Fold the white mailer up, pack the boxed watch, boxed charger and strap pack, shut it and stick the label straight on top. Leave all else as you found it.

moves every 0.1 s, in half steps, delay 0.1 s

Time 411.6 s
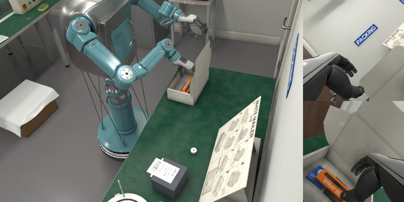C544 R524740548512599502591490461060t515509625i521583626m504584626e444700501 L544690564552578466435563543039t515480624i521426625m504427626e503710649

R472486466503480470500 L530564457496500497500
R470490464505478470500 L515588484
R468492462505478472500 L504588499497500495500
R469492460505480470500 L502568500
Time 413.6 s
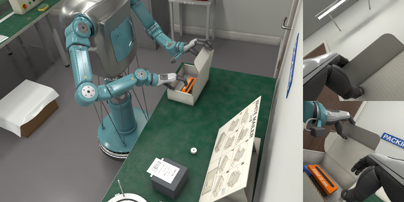C544 R511741532551584520586450489056t516513624i521584626m504584625e408701483 L552710555581522446481598510037t514480624i521426625m504429625e483726651

L502526502492500488500t501500500i500501500
Rt497489500 L501534504m500499500
L501540504496500497500t500503500i500502500m500497500
Rt497488500 L499538504497500495500t500502501i500503501
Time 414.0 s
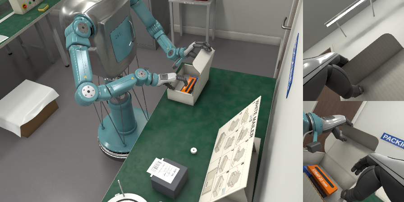C544 R511741532551584520586450489057t516512625i521584626m504584625e408701483 L551714555583513445488599506037t515478624i521424625m504429625e484725650

Rt497488500 L499536504i500504501
L499534504498500498500
Rt496487499 L502526502i499506500
Li499508499m499506499
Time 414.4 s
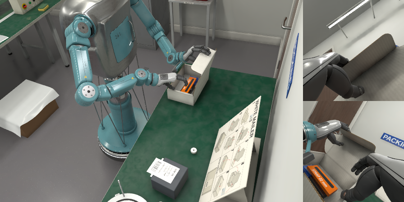C544 R511741532551584520586450489058t516512625i521584626m504584625e408701483 L550720556583509445491600504044t515480625i522421626m504421626e484725650

Li499509499m499507499
Rt496486499 Li499510498m500508499
Li500510498m500509499
R502520498498500500500t496483498i500503500m500503500e499506504 L506508501t500503500i500507499m500506499
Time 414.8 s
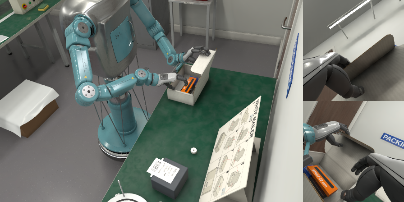C544 R512741532551584520586450489058t515511625i521584626m504584625e408701483 L550720556583509445491600503042t515480625i521423626m504423626e484725649

R500512498487494494500t496476497i500509500m500508501e498502500 L508494499510498514500t500509500i500500499m500498499
R498502498476488487500t497473496i500509500m500509500 L513476498517498528500t500514500i499492500m500491499
R494494497470484486500t496473496 L512460500520500534500t500516500i499484500m500484500e477512516
R491490496468482486500t495476495 L510452500521502532500i499484500m500485500e486504508
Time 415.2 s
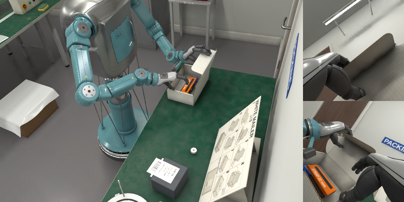C544 R512739532554583514584445500075t516502625i521592626m504592625e408699481 L551718556581524447479597511057t515491625i521419625m504418625e481727652

R496486491468480484500t497488496 L509458508522504526500i500487499m500491500e502498513
R500476488468480484500t501510502 L509468520523506516500i501496500m500497500e514492525
R502480488468482484500t503516503 L509484540522510500500i501501500e523486553
R502488490468482484500 L510498557523516484500e524482580
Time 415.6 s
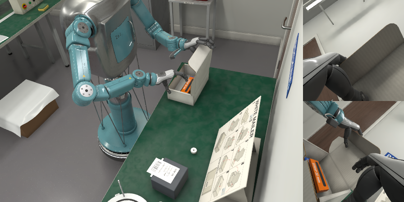C544 R511736529562579503576440524089t513490623i521593626m504594625e406696479 L553710558574544450465590527079t515499625i521405625m504406625e483726658

R504494491468480486500t501507501 L514506570523518476500e518476593
R504494491470480486500 L515506574521520473500
R504494487470482486500 L512506565521520475500
R505496483470482486500 L509510552521518475500
